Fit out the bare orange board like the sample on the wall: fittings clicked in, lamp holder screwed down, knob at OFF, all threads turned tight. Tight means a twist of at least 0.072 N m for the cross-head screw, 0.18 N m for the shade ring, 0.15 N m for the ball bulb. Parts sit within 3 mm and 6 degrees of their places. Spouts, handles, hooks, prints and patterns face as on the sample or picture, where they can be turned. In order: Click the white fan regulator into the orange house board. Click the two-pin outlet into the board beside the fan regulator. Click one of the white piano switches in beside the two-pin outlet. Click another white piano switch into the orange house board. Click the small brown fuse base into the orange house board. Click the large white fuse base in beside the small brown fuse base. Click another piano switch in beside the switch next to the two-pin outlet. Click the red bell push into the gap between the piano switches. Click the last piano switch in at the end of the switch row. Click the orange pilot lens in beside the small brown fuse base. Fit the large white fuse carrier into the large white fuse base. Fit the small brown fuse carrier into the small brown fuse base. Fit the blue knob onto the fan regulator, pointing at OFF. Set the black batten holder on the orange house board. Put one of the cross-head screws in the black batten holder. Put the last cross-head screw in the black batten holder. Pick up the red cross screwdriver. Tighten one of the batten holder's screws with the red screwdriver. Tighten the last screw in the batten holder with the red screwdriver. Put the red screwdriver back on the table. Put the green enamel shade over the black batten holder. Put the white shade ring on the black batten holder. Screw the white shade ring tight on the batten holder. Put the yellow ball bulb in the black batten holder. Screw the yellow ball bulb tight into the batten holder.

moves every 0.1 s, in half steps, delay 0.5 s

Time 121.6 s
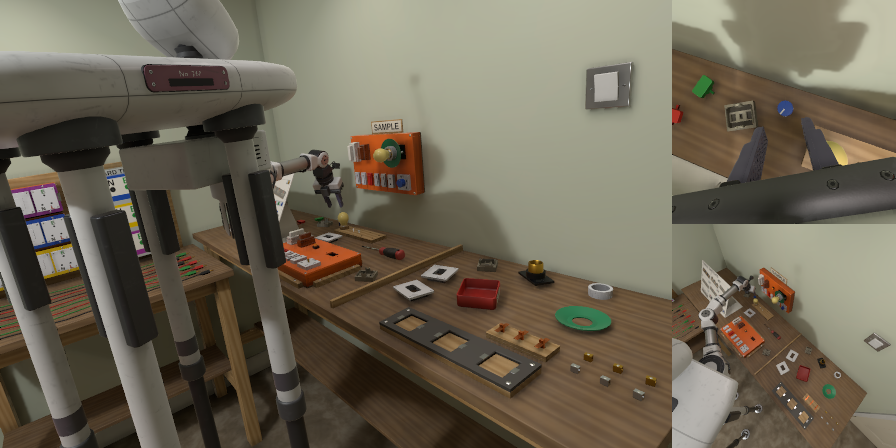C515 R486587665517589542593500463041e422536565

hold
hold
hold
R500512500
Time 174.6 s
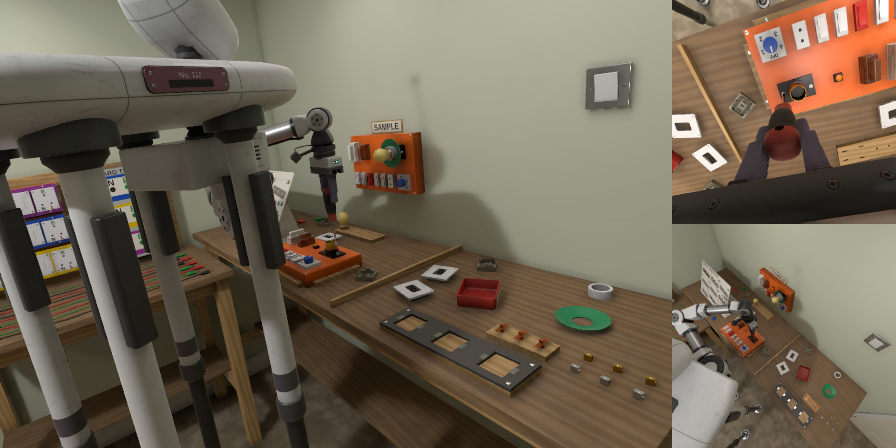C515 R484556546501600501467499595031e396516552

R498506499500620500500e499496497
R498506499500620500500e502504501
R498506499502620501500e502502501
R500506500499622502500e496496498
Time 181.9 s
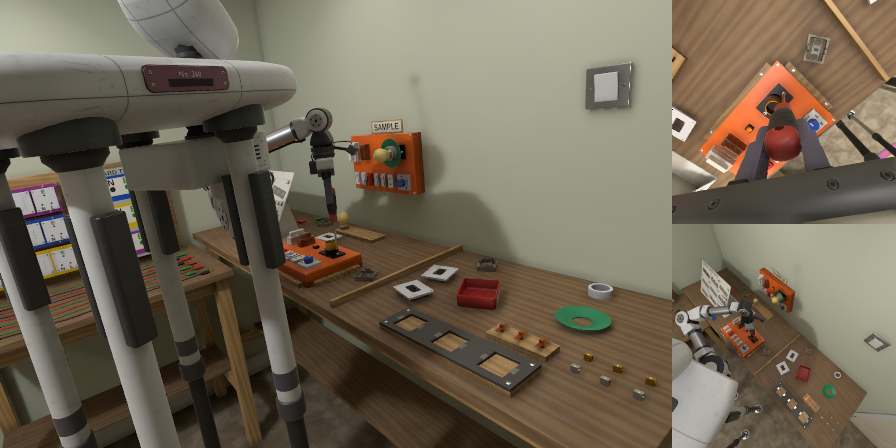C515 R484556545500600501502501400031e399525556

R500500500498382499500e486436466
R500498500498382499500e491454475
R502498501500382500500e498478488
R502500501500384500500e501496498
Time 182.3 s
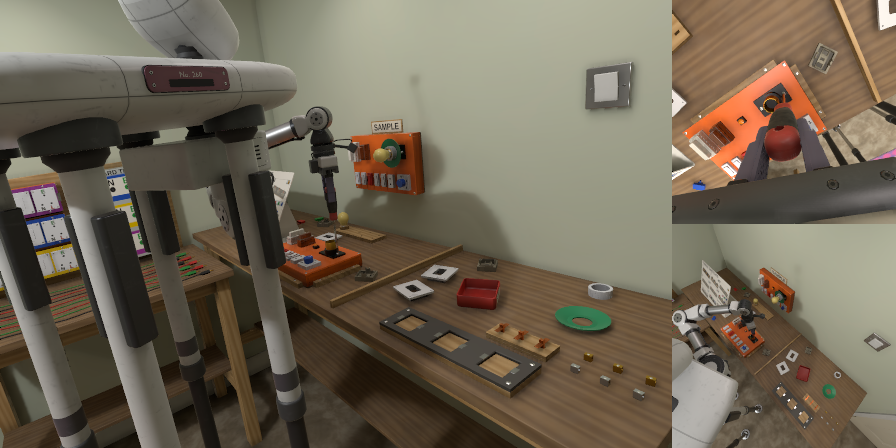C515 R484555545500600501534501406031e397519554

R502500501500384500500e501504503
R502500501500382500500e502500501
R502500501500382500500e503496499
R499500502500382500500e499504502
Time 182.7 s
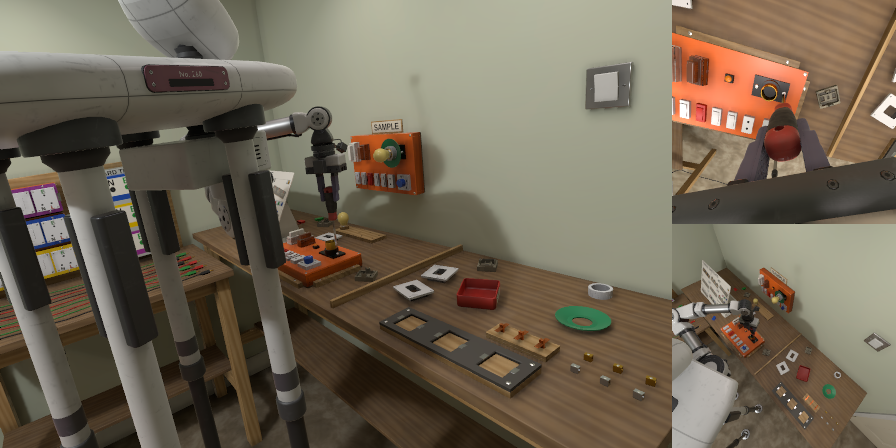C515 R484555545500600500593500464031e395507548

R499500502500384500500e499506502
R499500502500384500500e499498497
R500500500500382500500e500500500
R500498500500382500500e500506504
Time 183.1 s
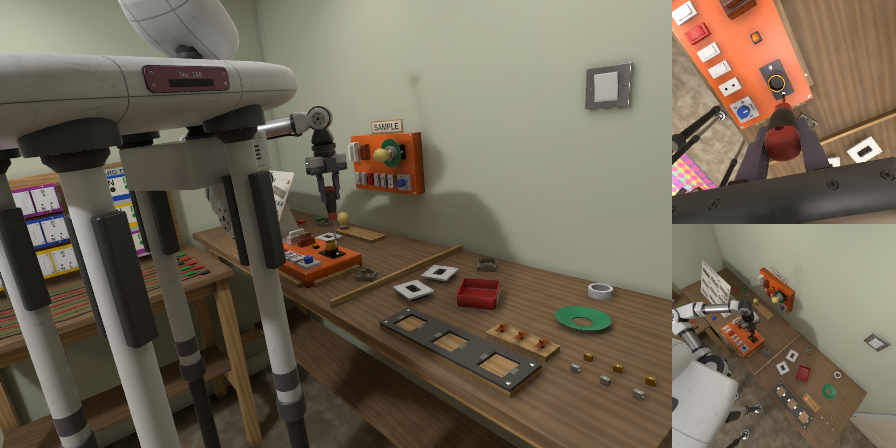C515 R485555545500600500588500547031e395507548

R499500502500382500500e499494497
R497500501500382500500e498494495
R498500499500382500500e499498497
R498498499500384500500e499498497
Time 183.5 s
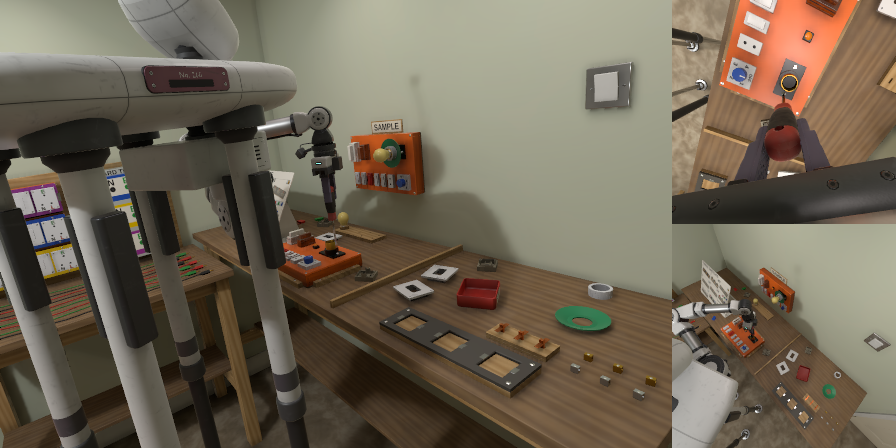C515 R484555546500600500512500599031e395507548

R499500502500384500500e500500500
R498500499500390500500e500502500
R498506499500430500500
R500512500500480500500
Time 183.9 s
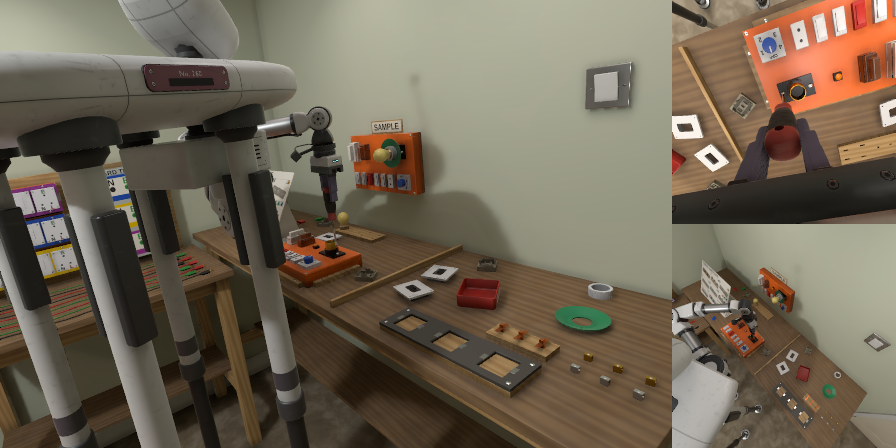C515 R484555546500600501441500581031e394507547

R502510501500542500500e506532518
R502506501499592502500e511554531
R502506501499616502500
R500506500500620500500e506534516
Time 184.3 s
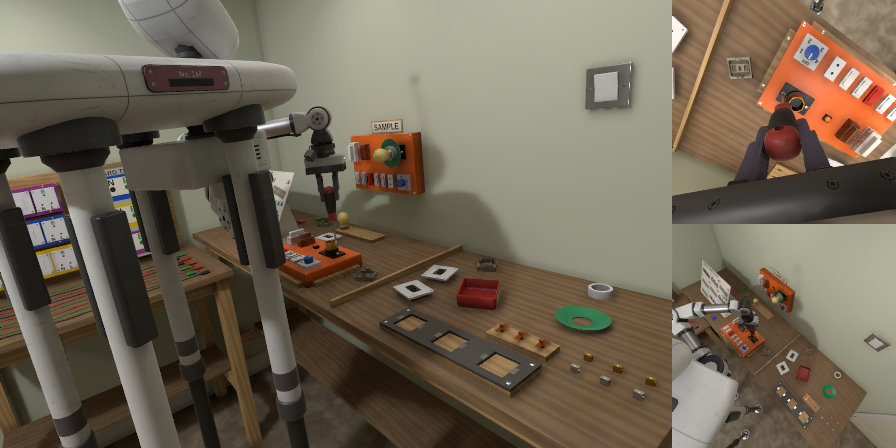C515 R484555546500600501400500503031e394507547

R500506500500620500500e500512504
R500506500500620500500e501508503
R500506500499620502500e501504503
R500506500499620502500e501504503
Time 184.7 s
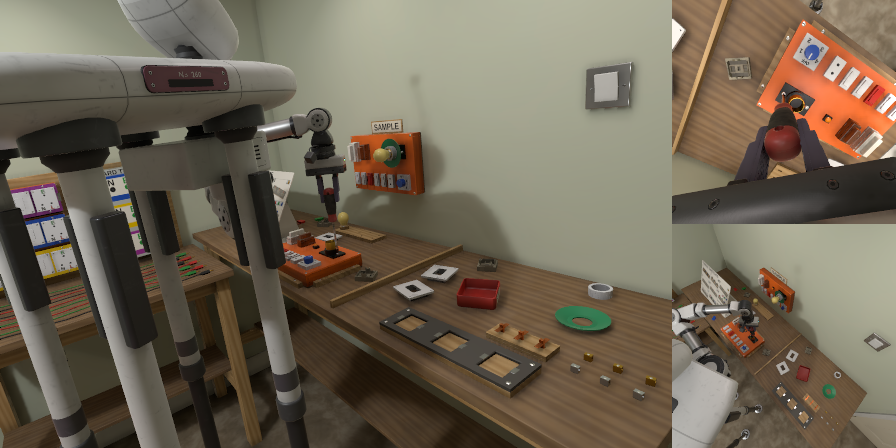C515 R484556546500600501405500531031e395512550

R500506500500620500500e500502500
R501506498500620500500e501496498
R501506498499620502500e501502503
R500506500500620500500e500500500
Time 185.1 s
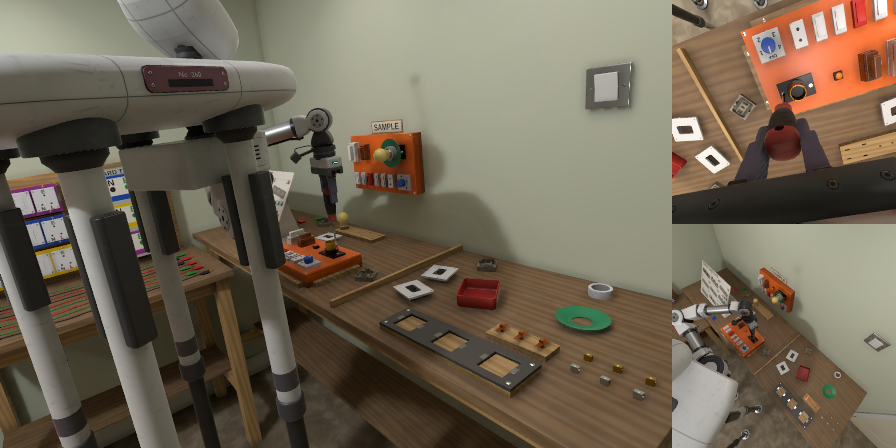C515 R484556546501600501461499592031e396516552

R498506499500620500500e498502499
R498506499500620500500e499506502
R498506499500620500500e499498497
R500506500499620502500e497502501
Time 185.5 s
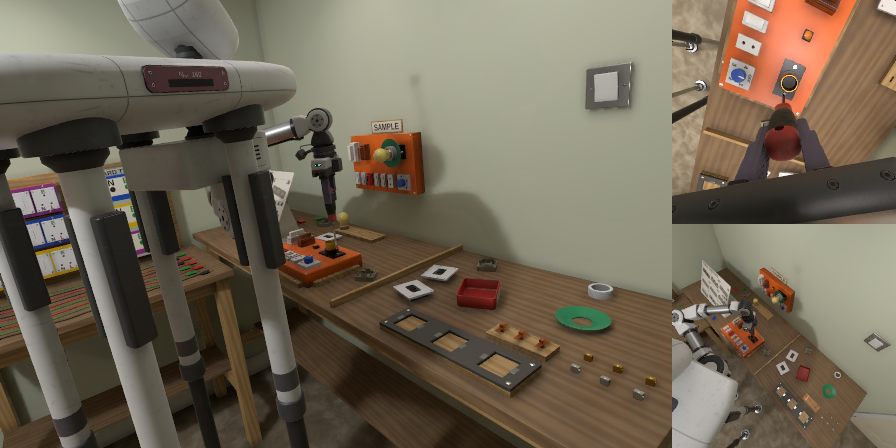C515 R484556545500600501553499585031e396516552

R498506499500620500500e504506502
R497506501500620500500e499498497
R499506502500620500500e500512504
R499506502500620500500e501508503
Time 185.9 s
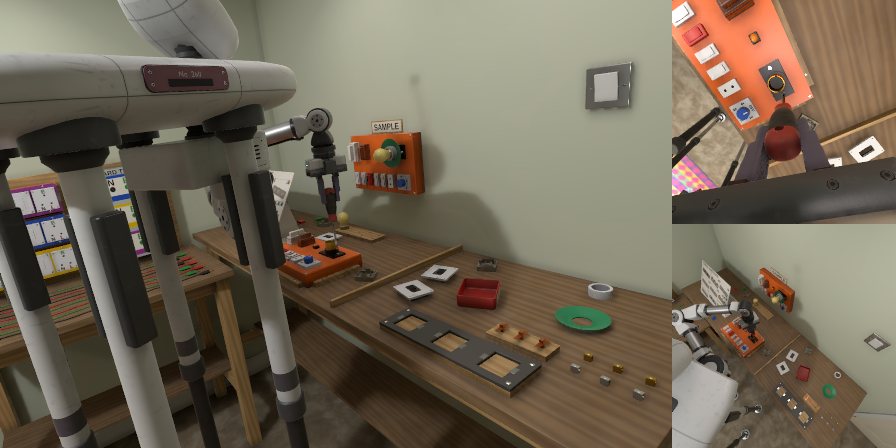C515 R484556545501600501597499525031e396517552

R499506502500620500500e503520508
R499506502500612500500
R500506500500572500500
R500506500500530500500
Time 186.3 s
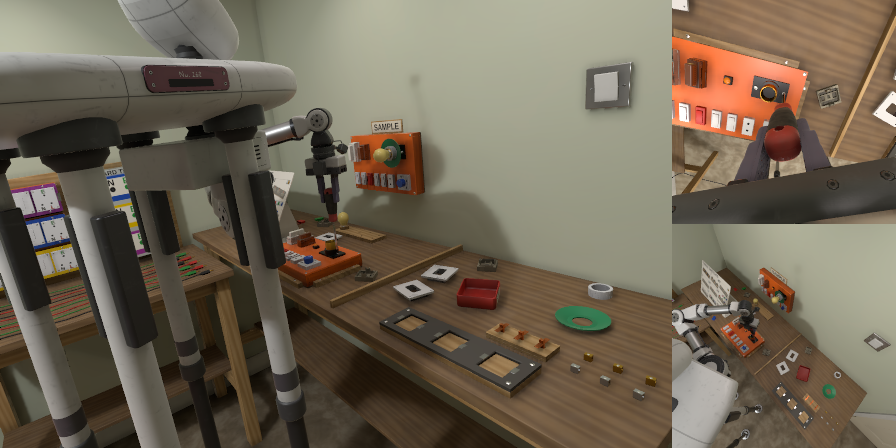C515 R484556545500600501582500443031e396516552

hold
hold
R502498501
R502492501500494500500
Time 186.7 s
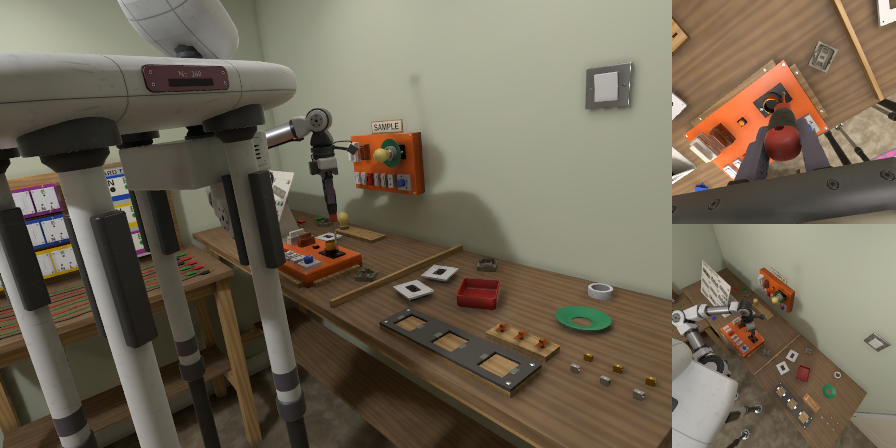C515 R484556545500600501513501401031e397521554

R500492500500454500500e493466486
R500496500500408500500e484446476
R500498500500386500500
R501498498500384500500
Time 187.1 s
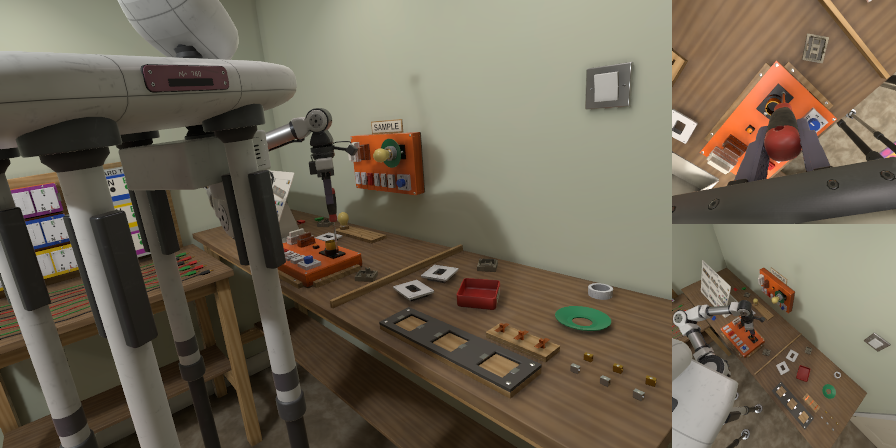C515 R484556545500600501500501400031e397523555

R501500498500384500500e491452475
R503500499500382500500e494470484
R502500501500382500500e499494497
R502500501500384500500e500506504
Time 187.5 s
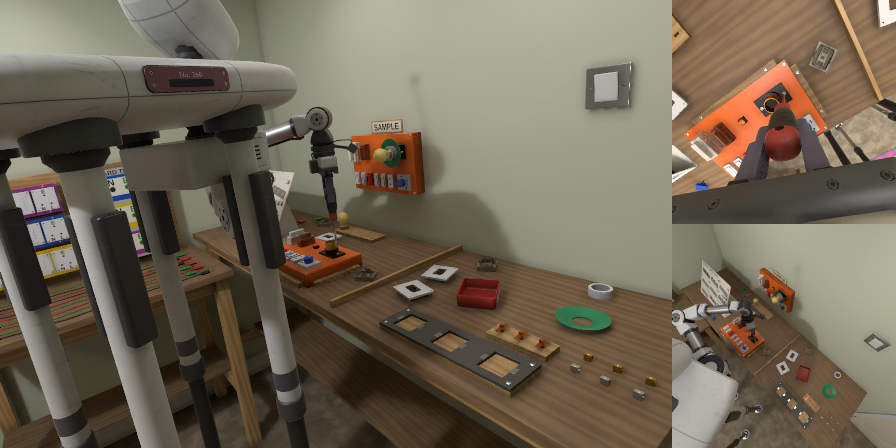C515 R484555545500600501533501406031e396517552

R502500501500384500500e500500500
R500498500500382500500e498500499
R499498502500382500500e499506502
R501500503500382500500e499502502
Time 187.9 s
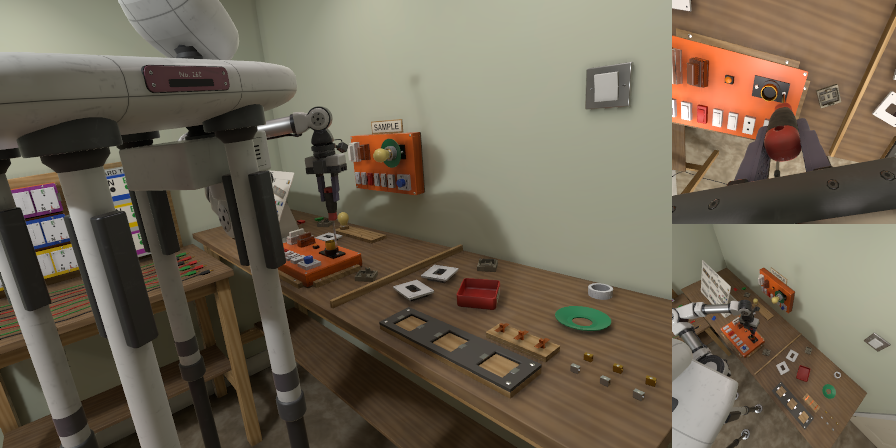C515 R484555545500600501593501463031e395507547

R501500503500382500500e498498499
R500500500500384500500e499502502
R500500500500384500500e499504502
R499500502500382500500e499496497
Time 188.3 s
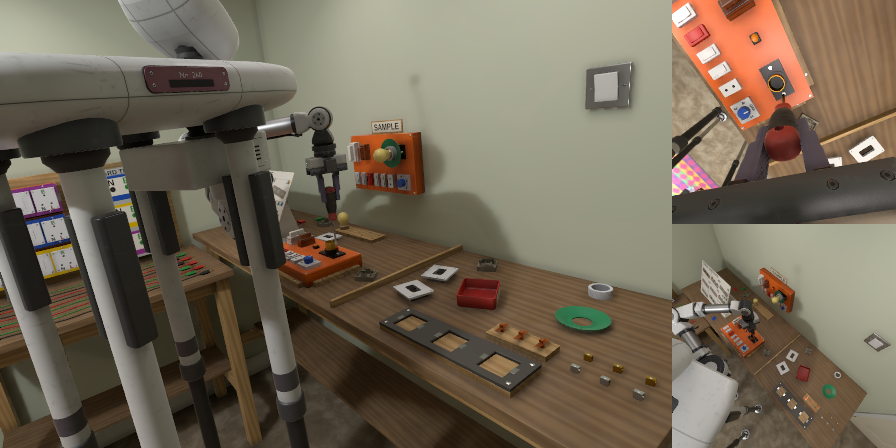C515 R484555545500600500589500545031e395507547

R499500502500382500500e497496497
R498498499502382501500e498492495
R498500499502382501500e499496497
R500500500500382500500e499504502
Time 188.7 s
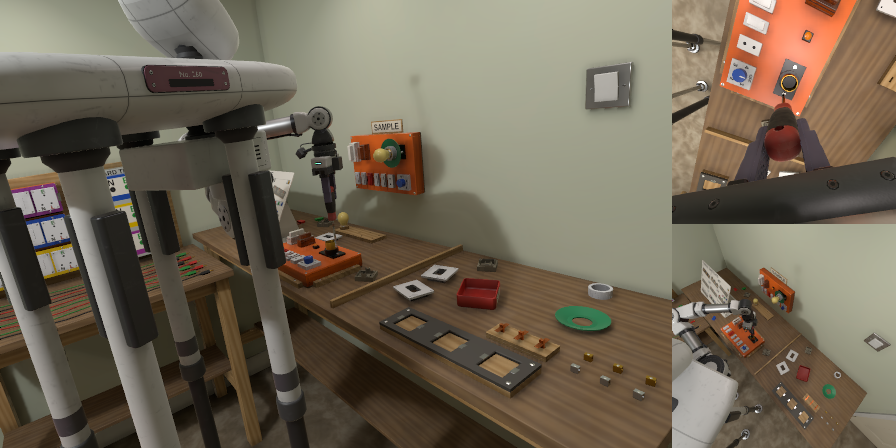C515 R484555546500600500524500597031e395507548

R499500502500384500500e499504502
R497500501500392500500e498502499
R498506499500430500500
R501512498500480500500
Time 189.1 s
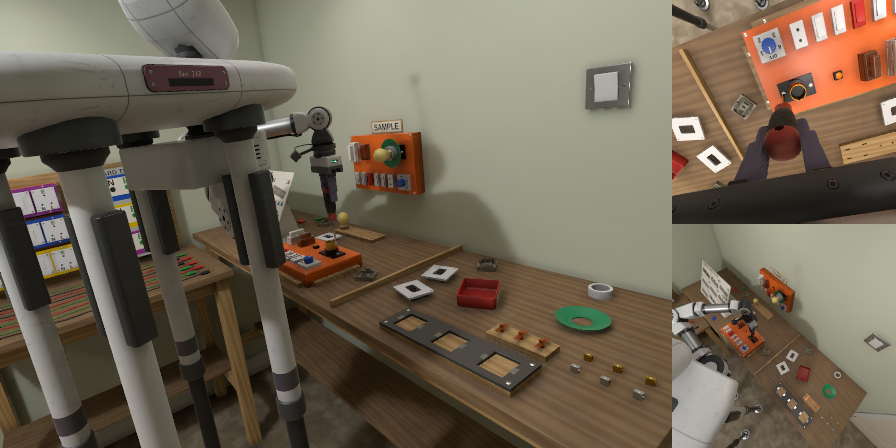C515 R484555546500600501442500582031e395507547

R500510500500542500500
R502506501500590500500e506540522
R502506501500614500500
R502506501499618502500
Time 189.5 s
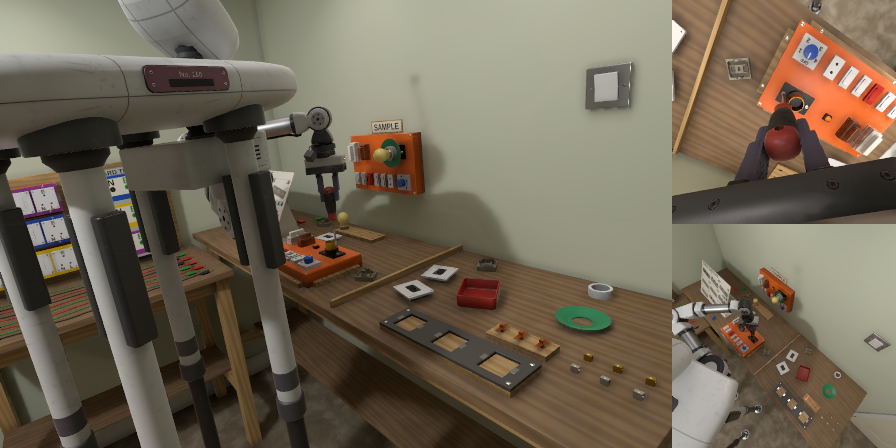C515 R484555546500600501401500512031e394507547

R500506500500620500500e506526511
R500506500498620499500e501510503
R500506500500618500500e497506501
R501506498499618502500e500498500
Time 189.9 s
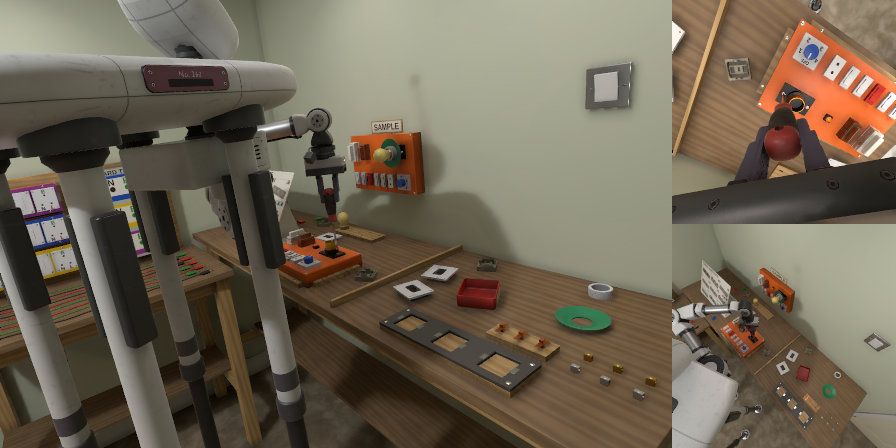C515 R484556546500600501409500541031e395513551

R501506498499620502500e504500502
R501506498500620500500e500502500
R498506499500620500500e499496497
R500506500499618502500e503504503
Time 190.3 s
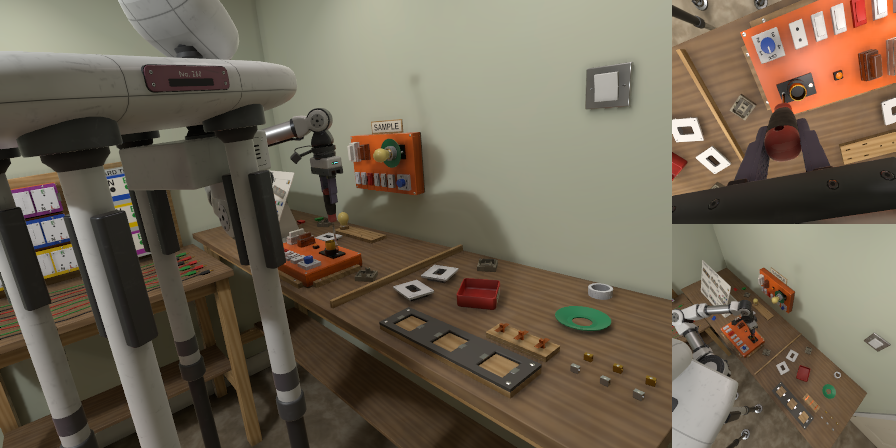C515 R484556546501600501461499592031e396517552

R500506500499618502500e499502502
R498506499500620500500e502506501
R498506499500620500500e497506501
R498506499500620500500e499498497
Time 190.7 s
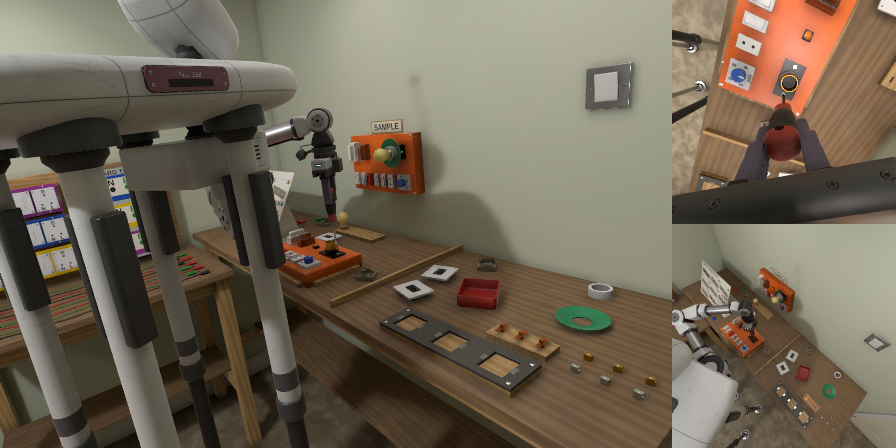C515 R484556545500600501553499585031e396516552

R500506500499620502500e499502502
R499506502500618500500e500502500
R497506501500618500500e497496497
R497506501500620500500e499508502
